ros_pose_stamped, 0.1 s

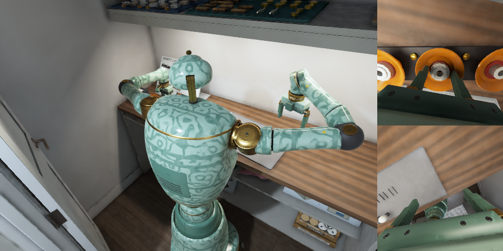R 370 -335 1087, -2 0 -100, -39 -92 1, 110. L 475 504 913, 0 -1 -100, 14 99 -1, 54. Base. Camera -541 -443 1772, 62 48 -63, 54 -83 -10
right_pose: {position: {x: 0.3703, y: -0.3354, z: 1.0871}, orientation: {x: 0.980, y: -0.200, z: -0.009, w: 0.003}}
right_gripper: {position: 0.1100}
left_pose: {position: {x: 0.4750, y: 0.5037, z: 0.9134}, orientation: {x: -0.068, y: -0.998, z: 0.004, w: 0.000}}
left_gripper: {position: 0.0538}
base: {forward: 0.0000, left: 0.0000, turn_left: 0.000}

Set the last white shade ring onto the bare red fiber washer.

right_pose: {position: {x: 0.3702, y: -0.3354, z: 1.0872}, orientation: {x: 0.980, y: -0.200, z: -0.009, w: 0.003}}
left_pose: {position: {x: 0.4762, y: 0.4972, z: 0.9329}, orientation: {x: -0.070, y: -0.998, z: 0.005, w: 0.000}}
base: {forward: 0.0000, left: 0.0002, turn_left: 0.000}
